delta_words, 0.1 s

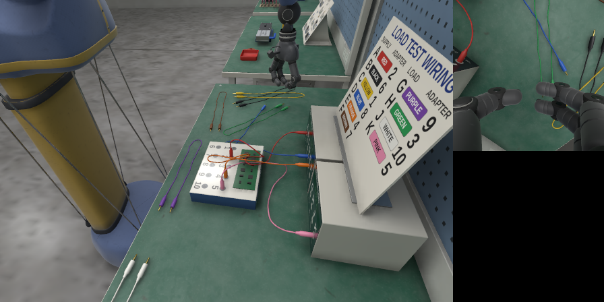R 212 468 944, 3 100 -5, -43 6 90, 19, tips 0 -21 158, 15 20 160, -15 21 160. Base. Camera 1416, -3 65 76, 100 5 0

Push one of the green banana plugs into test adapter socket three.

R right 36 down 26 away 43 tipaway 2 ccw 7t500500500i500500500m500500500 B500500500
